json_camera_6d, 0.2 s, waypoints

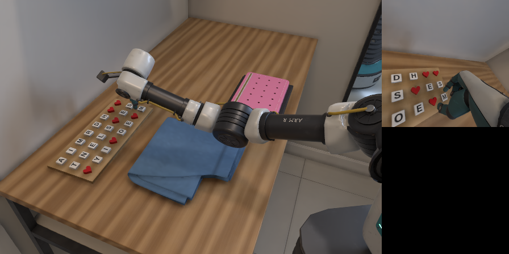R -195 -86 1071, 0 75 66, -36 -62 70, 18, tips 15 24 125, 15 70 125, 6 43 74, -10 40 66, -21 39 60. Base. Camera 710, 0 -76 -65
{"arm": {"position": [-0.195, -0.086, 1.071], "rotation": [-0.931, 0.241, -0.273, -0.364, -0.615, 0.699], "gripper": 0.018, "thumb": [0.015, 0.024, 0.125], "index": [0.015, 0.070, 0.125], "middle": [0.006, 0.043, 0.074], "ring": [-0.010, 0.040, 0.066], "little": [-0.021, 0.039, 0.060]}, "base": [0.000, 0.000, 0.000]}

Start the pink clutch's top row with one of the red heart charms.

{"arm": {"position": [-0.194, -0.066, 1.089], "rotation": [-0.930, 0.242, -0.277, -0.368, -0.615, 0.697], "gripper": 0.017, "thumb": [0.015, 0.024, 0.125], "index": [0.015, 0.069, 0.125], "middle": [0.006, 0.043, 0.075], "ring": [-0.010, 0.040, 0.065], "little": [-0.021, 0.039, 0.060]}, "base": [0.000, 0.000, 0.000]}
